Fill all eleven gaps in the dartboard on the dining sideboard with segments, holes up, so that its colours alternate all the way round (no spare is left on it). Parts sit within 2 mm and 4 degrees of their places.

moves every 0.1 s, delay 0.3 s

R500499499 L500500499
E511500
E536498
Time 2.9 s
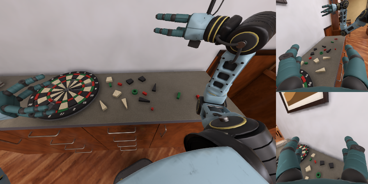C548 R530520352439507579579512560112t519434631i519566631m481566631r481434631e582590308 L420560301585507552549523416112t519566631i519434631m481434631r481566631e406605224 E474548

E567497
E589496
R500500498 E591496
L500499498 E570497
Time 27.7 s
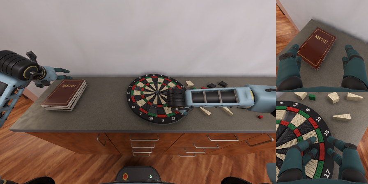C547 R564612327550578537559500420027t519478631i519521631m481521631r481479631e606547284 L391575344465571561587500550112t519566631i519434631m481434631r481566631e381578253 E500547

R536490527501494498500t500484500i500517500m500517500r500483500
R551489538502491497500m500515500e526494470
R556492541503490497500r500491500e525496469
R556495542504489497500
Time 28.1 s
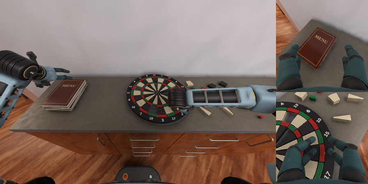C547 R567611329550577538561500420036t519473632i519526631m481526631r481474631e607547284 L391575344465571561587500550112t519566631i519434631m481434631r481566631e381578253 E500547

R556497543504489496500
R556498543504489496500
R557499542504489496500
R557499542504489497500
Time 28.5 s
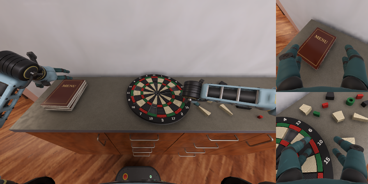C547 R584609343548575546569500428059t519463631i519538631m481537631r481463631e615546274 L391575344465571561587500550112t519566631i519434631m481434631r481566631e380578253 E500547

R557500542504489497500
R557500542504489497500
R556503542504489497500
R554511540505489498500e495503509
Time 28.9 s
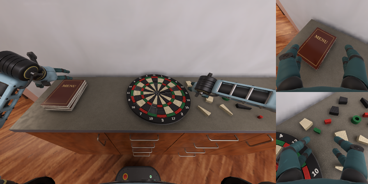C547 R602609358544572554577500437059t519463631i519538631m481538631r481462631e619548268 L391575344465571561587500550112t519566631i519434631m481434631r481566631e380578253 E500547

R550520537505489498500
R540522529504491498500
R529519520503493498500
R515511511
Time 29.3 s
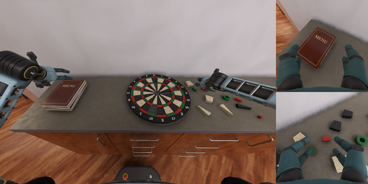C547 R620611372539568562584500446059t519463631i519538631m481538631r481462631e619549268 L391575344465571561587500550112t519566631i519434631m481434631r481566631e380578253 E500547

hold
hold
R500500499
hold
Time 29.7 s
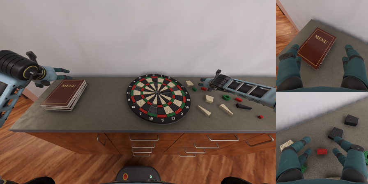C547 R629617379536566566588500453059t519463631i519538631m481538631r481462631e617551272 L391575344465571561587500550112t519566631i519434631m481434631r481566631e380578253 E500547

hold
hold
hold
R499499499
hold
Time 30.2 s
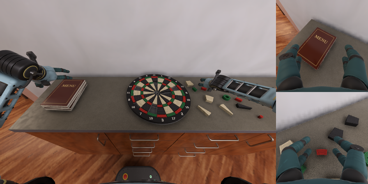C547 R629617379536566567588500453059t519463631i519538631m481538631r481462631e616551272 L391575344465571561587500550112t519566631i519434631m481434631r481566631e380578253 E500547

R499499499
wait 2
R499506499t500512500i500488500m500488500r500512500
R499512499
R499512499t500512500i500488500m500488500r500512500
R500508499t500511500i500488500m500488500r500512500
Rt500506500i500495500m500495500r500506500
Rt500505500i500495500m500494500r500506500
